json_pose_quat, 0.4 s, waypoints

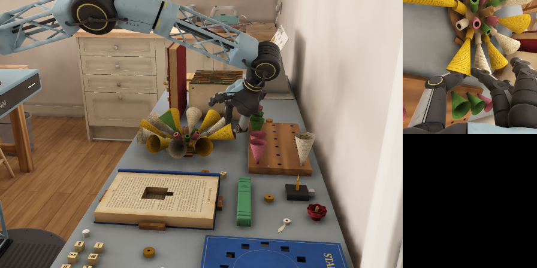R 869 23 897, -31 45 -84, -36 76 54, 0, tips 0 -14 176, 30 96 176, 0 10 178, -30 94 176. Base. Camera 831 -1224 1379, -4 92 -38, 100 4 0
{"arm": {"position": [0.869, 0.023, 0.897], "rotation": [0.106, 0.221, -0.933, -0.265], "gripper": 0.000, "thumb": [0.000, -0.014, 0.176], "index": [0.030, 0.096, 0.176], "middle": [0.000, 0.010, 0.178], "ring": [-0.030, 0.094, 0.176]}, "base": [0.000, 0.000, 0.000]}

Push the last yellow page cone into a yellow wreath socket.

{"arm": {"position": [0.871, 0.023, 0.898], "rotation": [0.105, 0.221, -0.933, -0.265], "gripper": 0.016, "thumb": [0.000, -0.022, 0.175], "index": [0.030, 0.112, 0.167], "middle": [0.000, 0.018, 0.178], "ring": [-0.030, 0.112, 0.166]}}
